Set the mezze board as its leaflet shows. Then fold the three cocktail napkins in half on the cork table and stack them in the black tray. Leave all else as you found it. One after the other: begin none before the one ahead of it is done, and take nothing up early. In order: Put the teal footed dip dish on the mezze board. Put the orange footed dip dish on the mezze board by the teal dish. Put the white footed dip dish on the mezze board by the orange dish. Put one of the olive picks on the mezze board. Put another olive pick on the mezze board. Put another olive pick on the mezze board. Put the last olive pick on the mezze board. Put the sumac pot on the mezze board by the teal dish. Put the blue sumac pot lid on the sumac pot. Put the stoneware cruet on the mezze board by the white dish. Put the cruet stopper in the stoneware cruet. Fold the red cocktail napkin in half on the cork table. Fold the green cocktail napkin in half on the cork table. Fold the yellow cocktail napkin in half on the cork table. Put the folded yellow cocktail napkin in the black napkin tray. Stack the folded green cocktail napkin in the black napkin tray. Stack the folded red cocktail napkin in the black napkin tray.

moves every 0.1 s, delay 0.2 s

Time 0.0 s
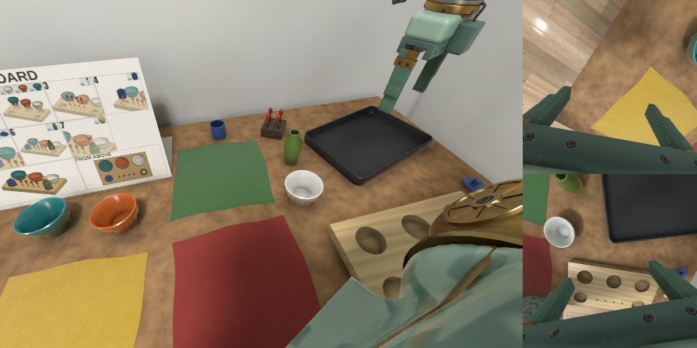C547 R565546343500600501579499562110e602480282 L364574261499600500578501562110e377532192 E462547

hold
L502500503
L503500508
L506501517
L510502526
L513503534
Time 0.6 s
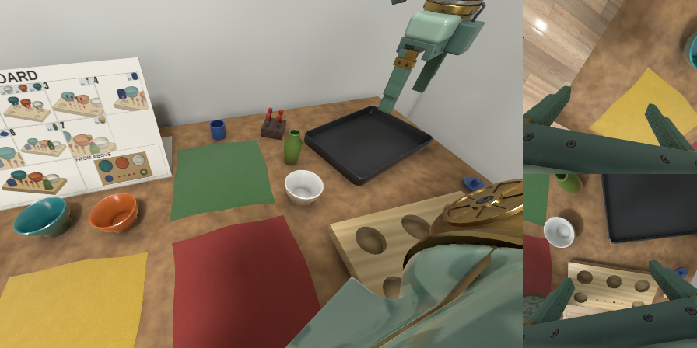C547 R564546344500600501579499562110e602480283 L364575263499600500578501562110e377531193 E462547

L515503539
R501499499 L516503541
L516503542
L516504542
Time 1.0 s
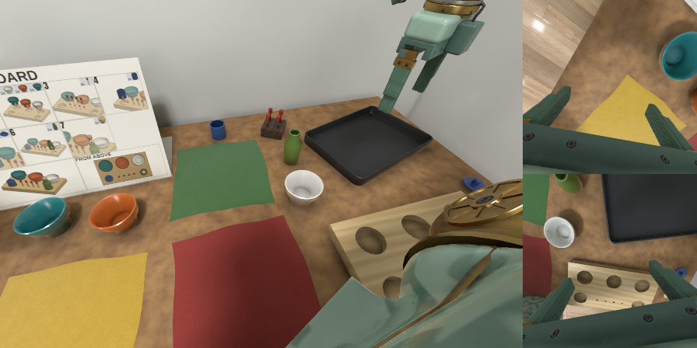C547 R564546343500600501579499562110e602480283 L370576279500600499578501562110e379531206 E462547

R500500500 L516504542
L515504542501501500500
L515504542
L514509537
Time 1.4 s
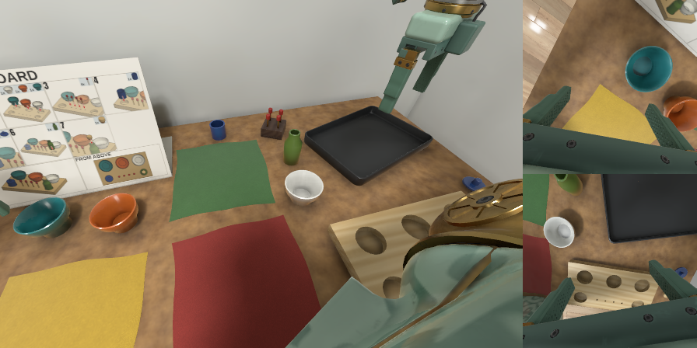C547 R565546343500600501579499562110e602480282 L376578296500600499578501562110e384531224 E462547

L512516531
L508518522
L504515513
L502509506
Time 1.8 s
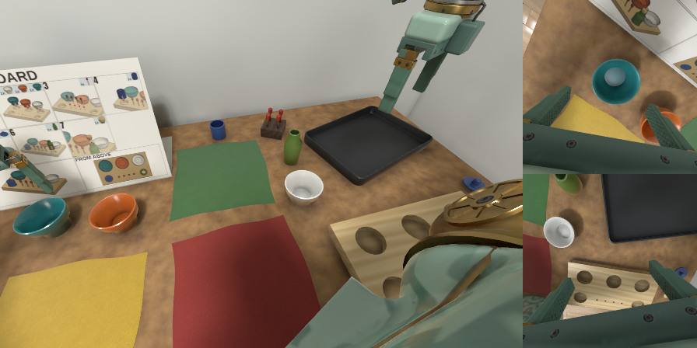C547 R565546343500600501579499562110e602480282 L382583311500600499579500561110e393534239 E462547

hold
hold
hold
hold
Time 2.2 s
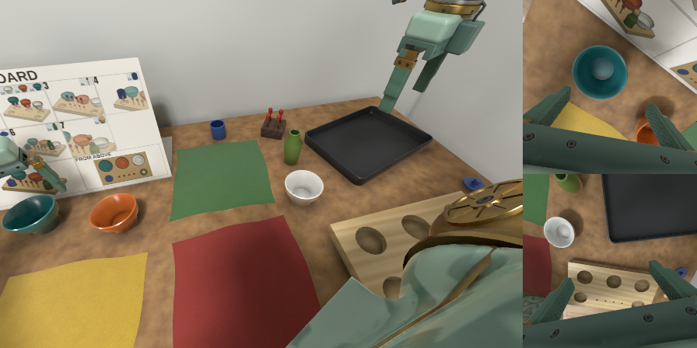C547 R565546343500600501579499562110e602480282 L383586314500600500579500561110e396536243 E462547

hold
hold
L500499500
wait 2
L500499499
L497500500501500500500
L494501501502500501500
L489502503503500503500
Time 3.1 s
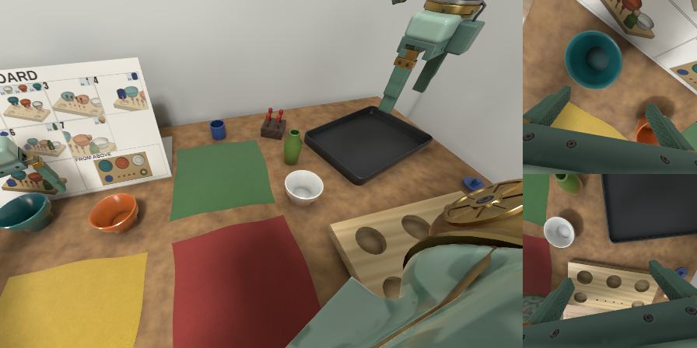C547 R565546343500600500579500562110e602480283 L382586314500600500579500561110e396536243 E462547

L484503504505500504500
L480505505506500504500
L478506505506500505500
L479509506506500505500
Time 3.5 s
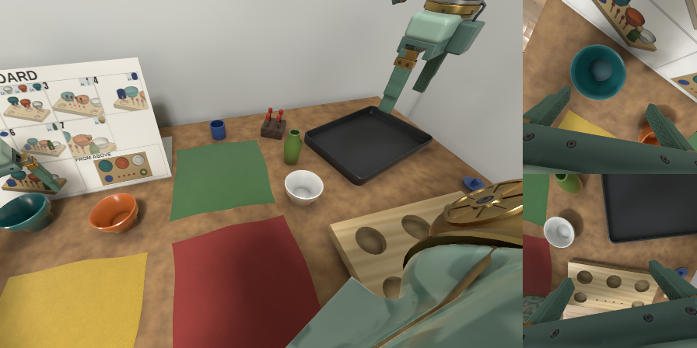C547 R565546343500600500579500562110e602480282 L378587315496600504579500561110e395537242 E462547

L483513505506500504500
L489518503
L495520501
L499520500
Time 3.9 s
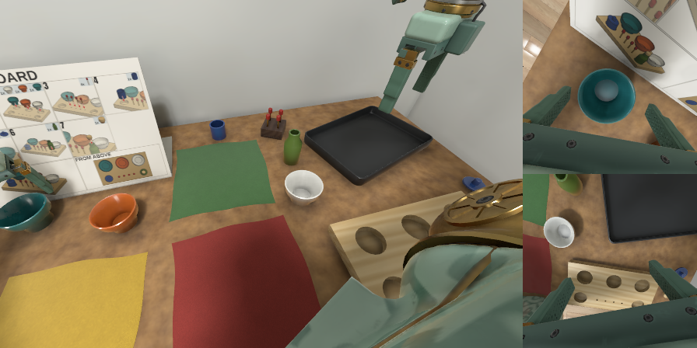C547 R565546343500600500579500562110e602480282 L369591317490599512579500561110e394540241 E462547

L500518500
L501513500
L501508500
hold
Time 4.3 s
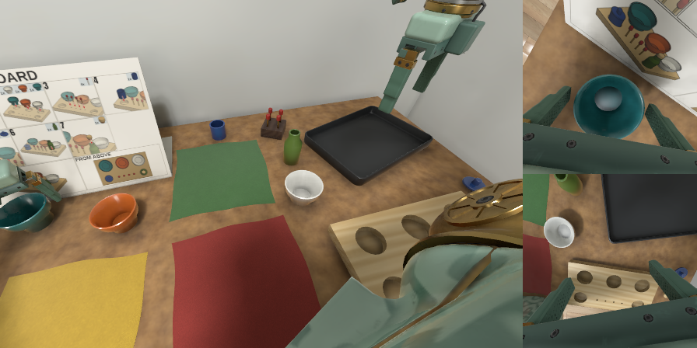C547 R565546343500600501579500562110e602480283 L368600318490599513579500561110e395544241 E462547

hold
L500500499
hold
hold
hold
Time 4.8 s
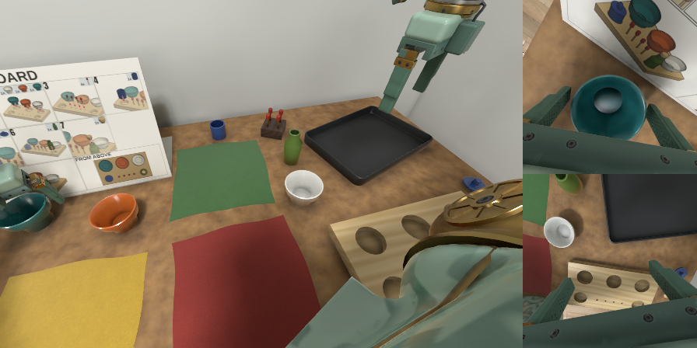C547 R565546343500600501579500562110e602480282 L368602318490599514579500561110e395545241 E462547

L500499500500500501495
hold
L500499500500500500495
hold
L501499499500500500495
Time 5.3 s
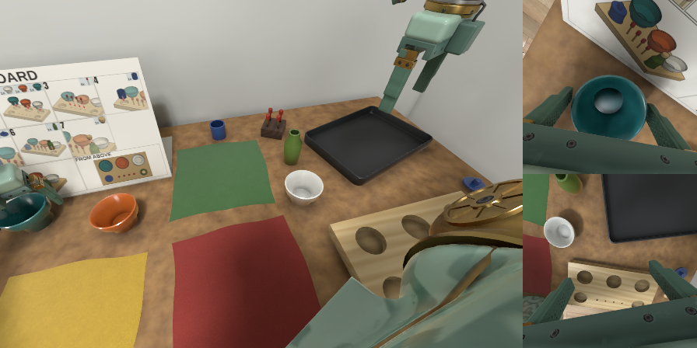C547 R565546343500600500579500562110e602480283 L368602318489598513579500561105e395545241 E462547

hold
L500499499500500500495
hold
L500500500500500500495
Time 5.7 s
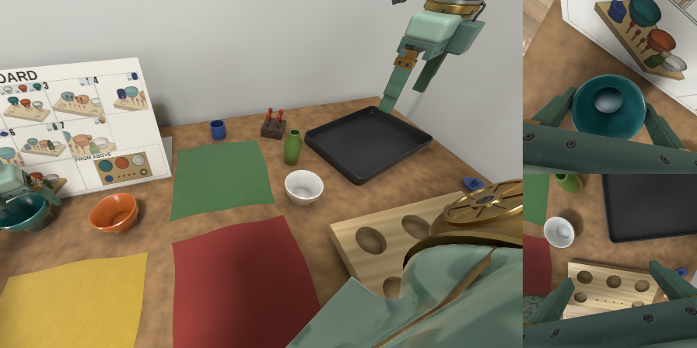C547 R565546343500600500579500562110e602480283 L368602318489599513579500561095e395545241 E462547

hold
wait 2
L501494499
L501487498
L502476497
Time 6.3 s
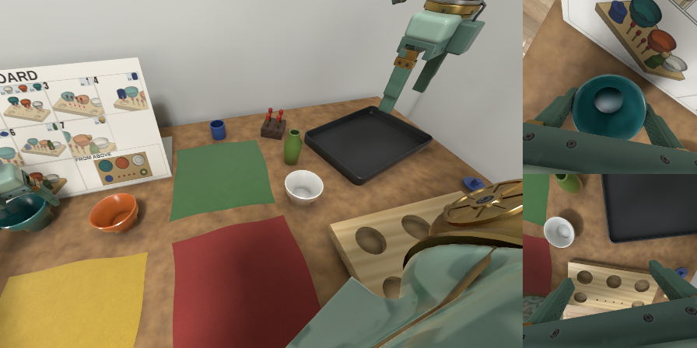C547 R565546343500600501579500562110e602480283 L368602318489599513579500561091e395545241 E462547

L504468495
L508464489
L514466482
L520476473e481486470
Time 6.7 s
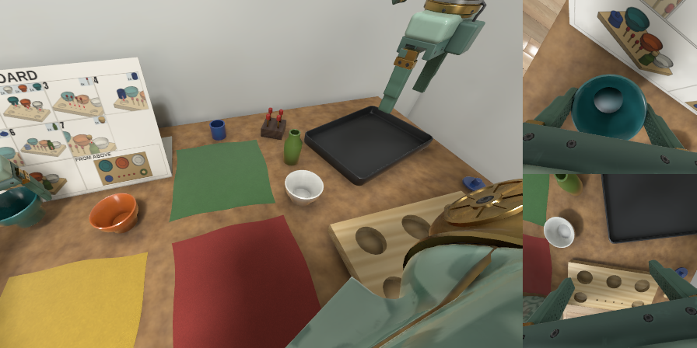C547 R565546343500600500579500562110e602480282 L369593316489598514579500561091e393541239 E462547

L524486467e480489464
L526492464
L527495464
L528495464
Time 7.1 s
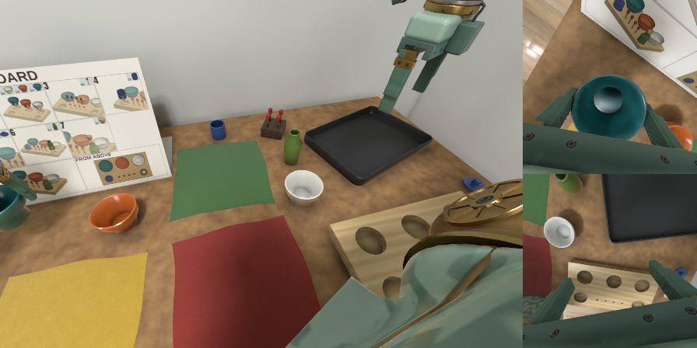C547 R565546343500600500579500562110e602480283 L377583307488598514579500561091e385536227 E462547

L528495463
L527495463
L527496464
L527496464
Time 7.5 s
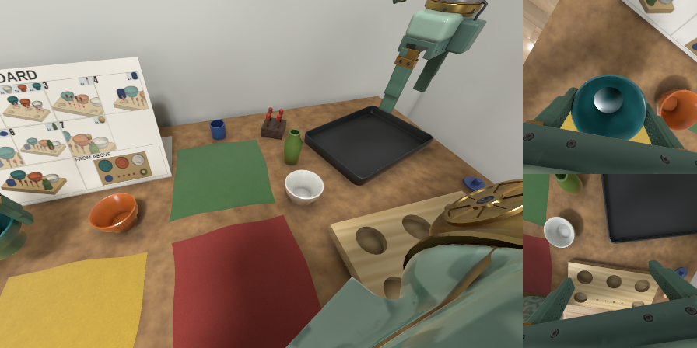C547 R565545343500600500579500562110e602480282 L388581292489598514579500561091e380533214 E462547

L527495464
L527495464
L527495464
L526496467
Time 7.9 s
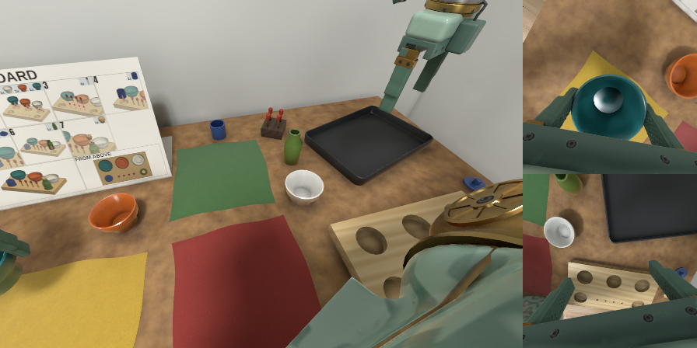C547 R565545343500600500579500562110e602480282 L399579277489598514579500561091e378530203 E462547

L523496471
L516497478
L511498485
L505499493
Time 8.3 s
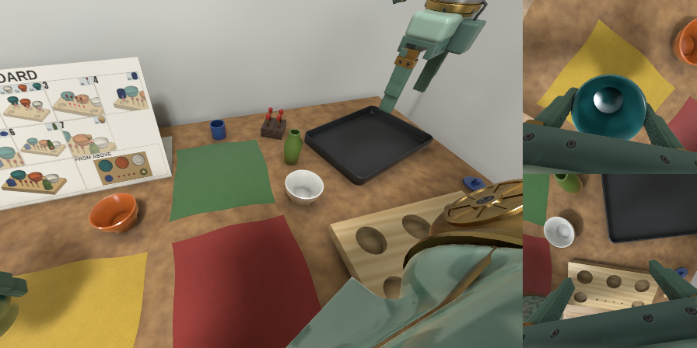C547 R565545343500600500579500562110e602480282 L409577264489598514579500561091e378527195 E462547

L502499497
hold
hold
B499501500
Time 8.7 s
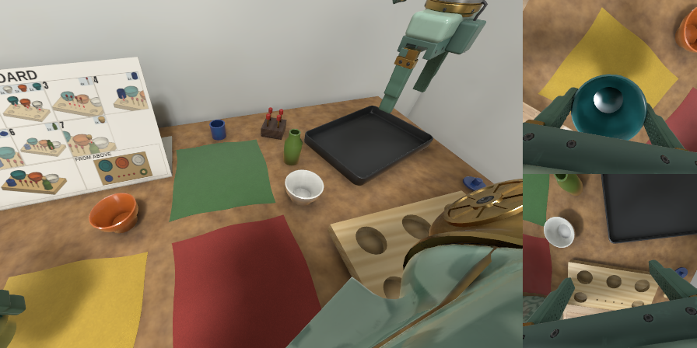C547 R565545343500600500579500562110e602480282 L412577260489598514579500561091e378526193 E462547

B494505500
B486511500
B481515500
B482514500
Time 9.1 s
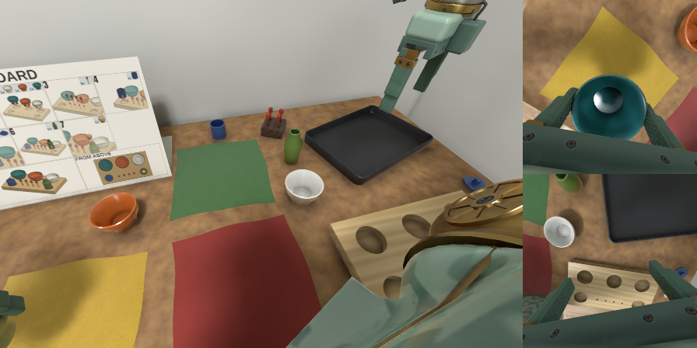C547 R565546343500600500579500562110e602480282 L412577260489598514579500561091e378526192 E462547

hold
B498502496
B501500489
B501500480
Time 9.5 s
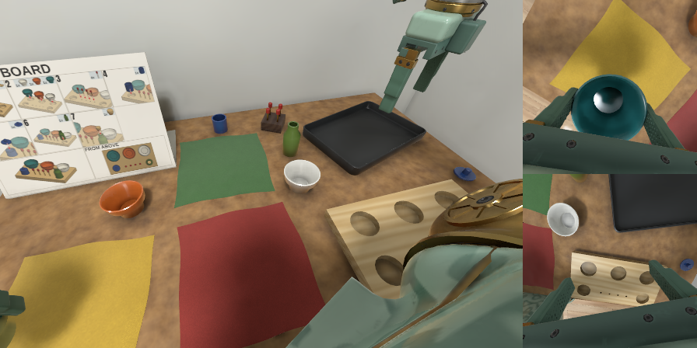C547 R565545344500600501579499562110e602480283 L412577260489598514579500561091e378527194 E462547

B500500472
B500500463
L501500501 B500500456
B500500449
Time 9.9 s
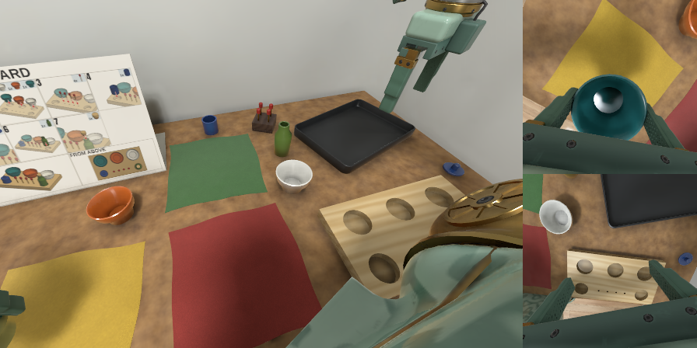C547 R565545343500600501579499562110e603480283 L412577260489598514579500561091e378526193 E462547

B500500442
B500500436
B500500431
B500500426
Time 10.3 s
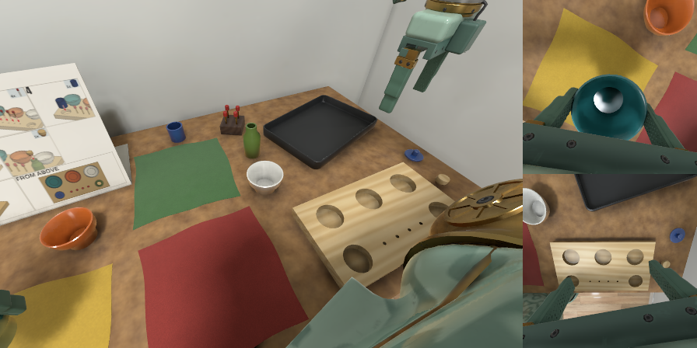C547 R565545343500600501579499562110e603480282 L412577260489598514579500561091e378526193 E462547

B500500422
B500500419
B500500417
B500500415
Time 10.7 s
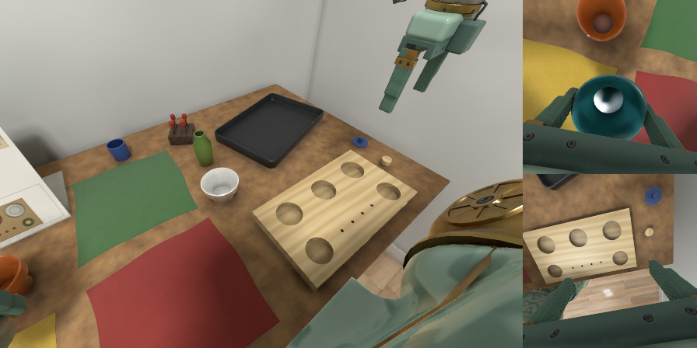C547 R565545343500600500579500562110e603480282 L412577260489598514579500561091e378526193 E462547

B500500414
B500500414
B500500415
B500500416
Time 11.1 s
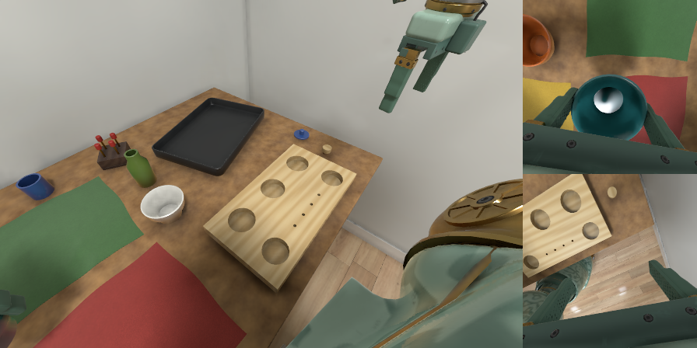C547 R565545343500600500579500562110e603480282 L412577260489598514579500561091e378526193 E462547

B500500420
B500500424
L500499499 B500500427
B500500432
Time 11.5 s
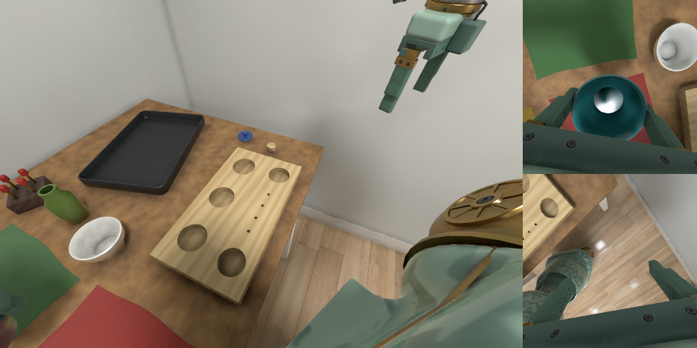C547 R565545343500600500579500562110e602480282 L412577260489598514579500561091e378526193 E462547

B500500438
B500500444
B500500451
B500500459
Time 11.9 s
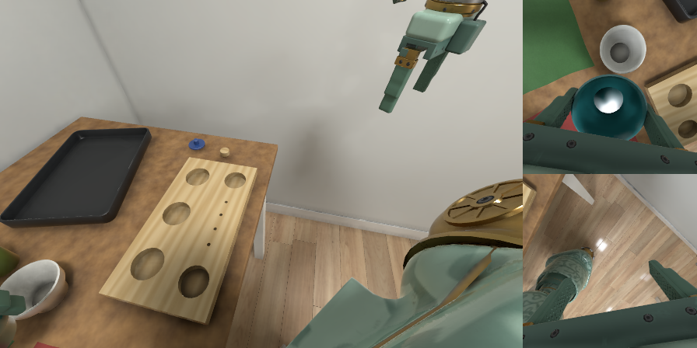C547 R565545343500600500579500562110e602480282 L412577260489598514579500561091e378526193 E462547

B500500467
B500500474
B500500482
B500500491
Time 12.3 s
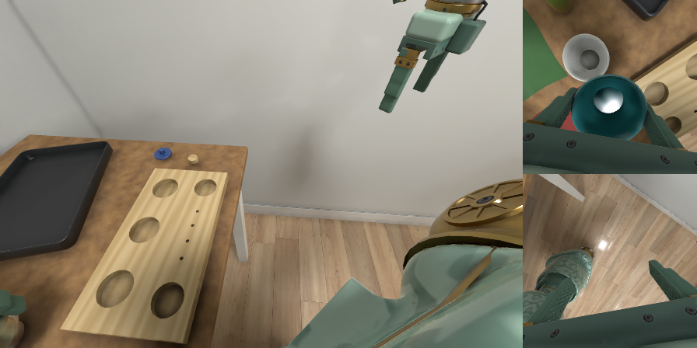C547 R565545343500600501579500562110e602480282 L412577260489598514579500561091e378526193 E462547

hold
hold
E503500
E520502
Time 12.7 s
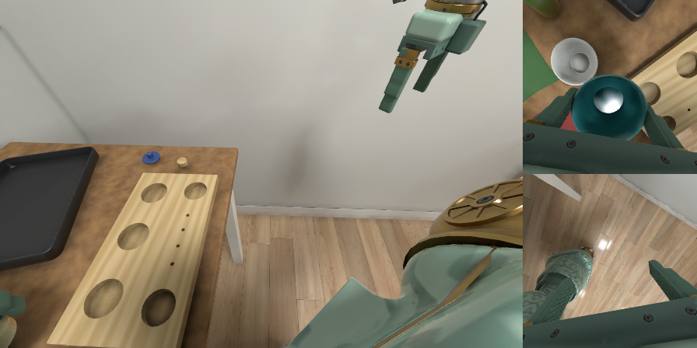C547 R565545343500600501579500562110e602480282 L412577260489598514579500561091e378526193 E462547

E549504
E584508
E613510
E630512
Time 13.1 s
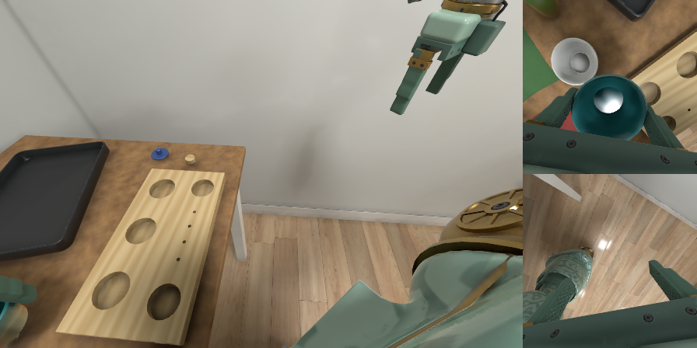C547 R572545339500600500583500556110e606480275 L414577266490598515583500556091e375526202 E466548

E631511
E615510
E585507
hold
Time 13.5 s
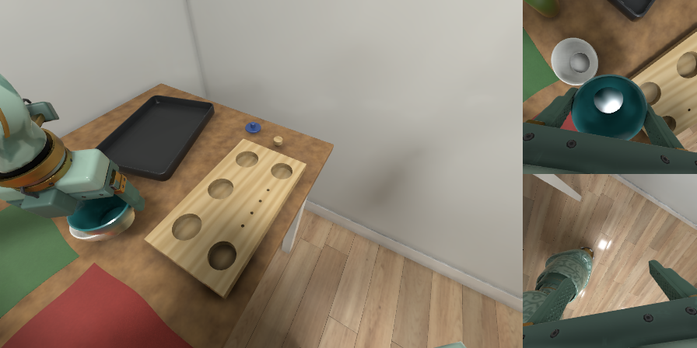C550 R614544292500600500599500510110e613479221 L441576304498598517600500509091e376526266 E494550

hold
hold
hold
hold
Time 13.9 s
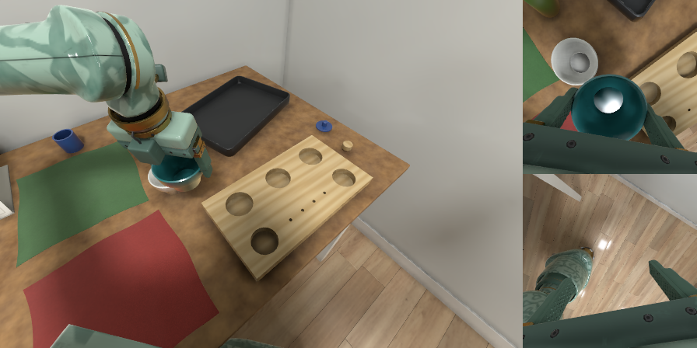C551 R626544258501600500598500481110e605478189 L463576318503598517598500481091e390525300 E511551

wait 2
L503500499
L508501498
L515503498
L521505497
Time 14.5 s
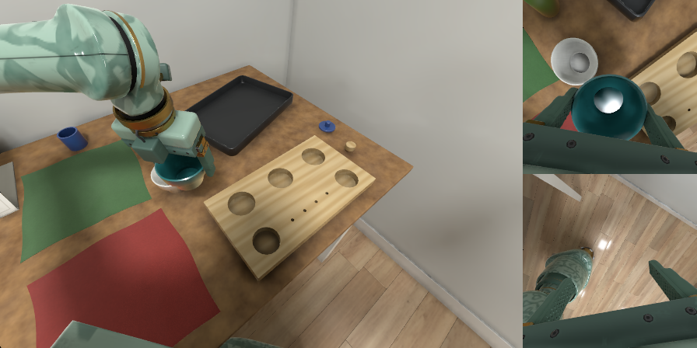C551 R626544257501600500598500481110e605478189 L464576318504598517598500480091e391525302 E511551

L525506496
L528507496
L529507496
L529507496
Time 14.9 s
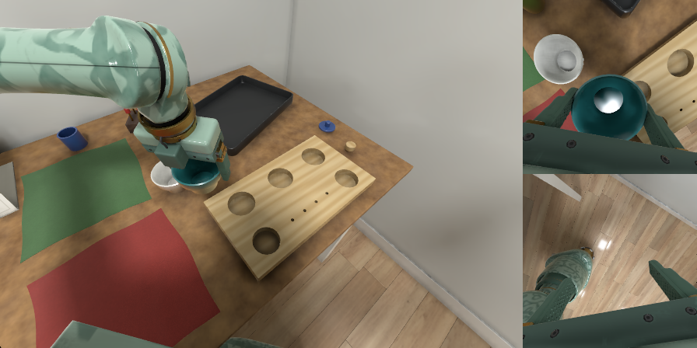C551 R626544257501600500598499481110e605478189 L473578317503598517598500480091e399524307 E511551

L527510495
L523514496
L514518497
L506520499
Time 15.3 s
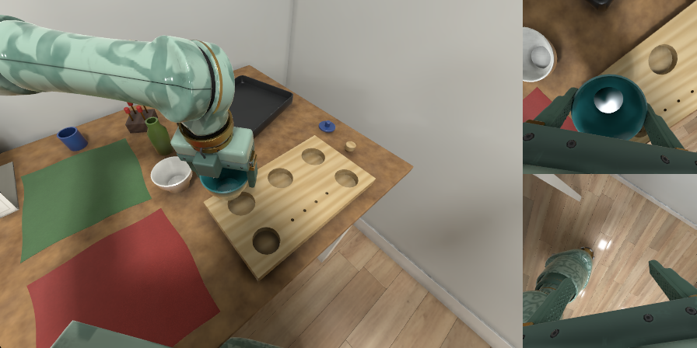C551 R626544257501600500598499481110e605478189 L485582316503598517598500480091e411524314 E511551

L501517499
L500511499
L500505499
hold
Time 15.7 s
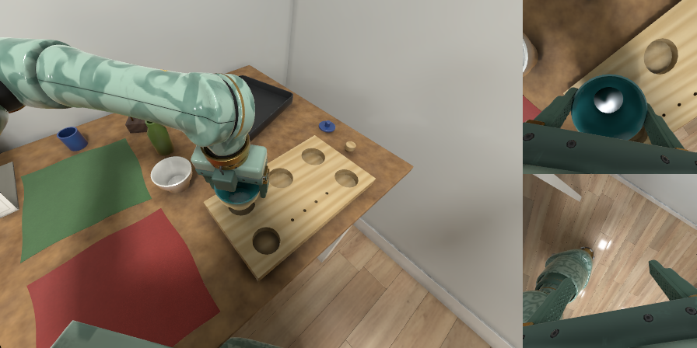C551 R626544257501600500598499481110e605478189 L489590316503598517598500480091e416529316 E511551

hold
hold
L500500500
L500501500
L500503500
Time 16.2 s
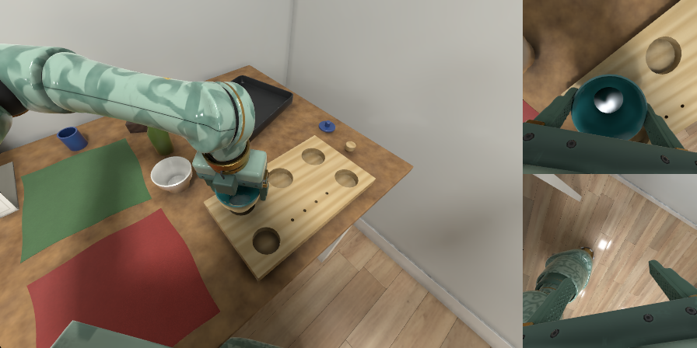C551 R626544257501600500598500481110e605478189 L489591315504598517598500480091e416531316 E511551

L500505500
L500506499
L500507499e500509500
L499507499
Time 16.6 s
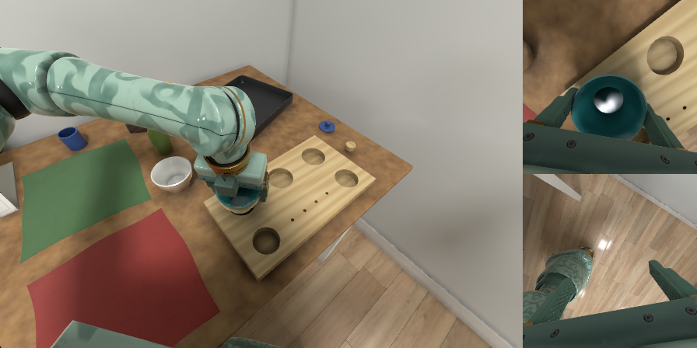C551 R626544257501600500598500481110e605478189 L489593316504598517598500480091e416532316 E511551

L499507500
L500507500
L500506500
L500504499
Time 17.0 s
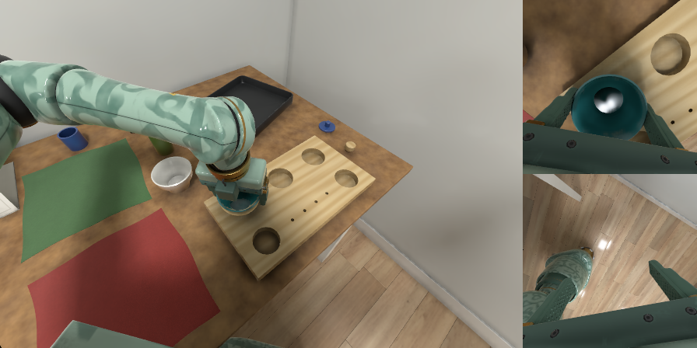C551 R626544257501600500598500481110e605478189 L488596316503598517598500480091e416535316 E511551

L500502499
L500502499
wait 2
L500501499499500500519
L500500499
hold
